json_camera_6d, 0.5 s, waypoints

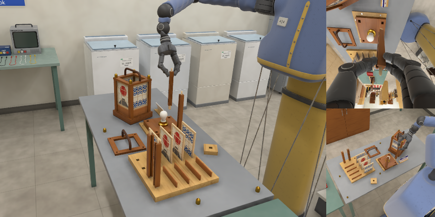R 44 -204 1624, 16 98 -5, 92 -13 37, 13, tips 0 -19 176, 15 16 177, -15 17 178. Base. Camera 1620, 4 -91 -42
{"arm": {"position": [0.044, -0.204, 1.624], "rotation": [-0.358, 0.110, 0.927, 0.919, -0.134, 0.371], "gripper": 0.013, "thumb": [0.000, -0.019, 0.176], "index": [0.015, 0.016, 0.177], "middle": [-0.015, 0.017, 0.178]}, "base": [0.000, 0.000, 0.000]}

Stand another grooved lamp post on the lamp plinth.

{"arm": {"position": [0.042, -0.158, 1.645], "rotation": [-0.359, 0.110, 0.927, 0.919, -0.130, 0.372], "gripper": 0.001, "thumb": [0.000, -0.007, 0.171], "index": [0.015, 0.008, 0.174], "middle": [-0.015, 0.003, 0.172]}, "base": [0.000, 0.000, 0.000]}
